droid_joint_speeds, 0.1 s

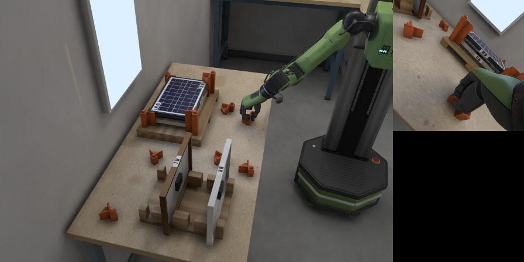R joints 30 38 88 -106 55, 518 -499 32, -9 -1 -100, 29 -96 -2, 4, tips 15 36 124, 23 55 125, 6 54 125, -10 40 65. Torso joints 575. Base. Camera 1735 -259 972, -71 -29 -64, -37 93 0

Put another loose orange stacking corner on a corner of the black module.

[0.11, 0.03, 0.11, -0.19, -0.07, 0.99, 0.000, 0.000, 0.000, 0.000, 0.000, 0.000, 0.002, -0.011, -0.004, 0.000, 0.000, 0.000, 0.000, 0.000, 0.000, 0.00]
